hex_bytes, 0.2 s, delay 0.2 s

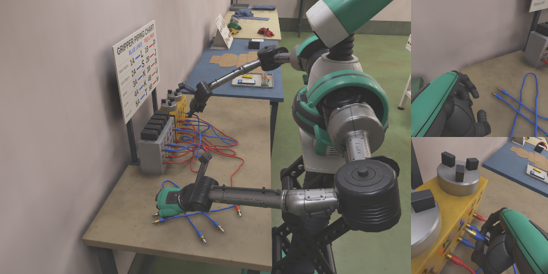R -81 718 1357, -34 94 -2, 7 5 100, 0, tips 19 39 104, 18 61 107, 6 45 62, -10 43 56, -22 42 51. L -84 638 655, 10 87 49, 98 1 -21, 13, tips 18 -27 106, 17 -67 108, 6 -43 74, -10 -40 66, -22 -39 59. Base. Camera 818, 0 53 85, 100 0 0

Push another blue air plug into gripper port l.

8588098167E385783BFFF800800800800800800800800800800800800800800800800800800800800800DC1800800800800800800800800800800800800800800800800800800
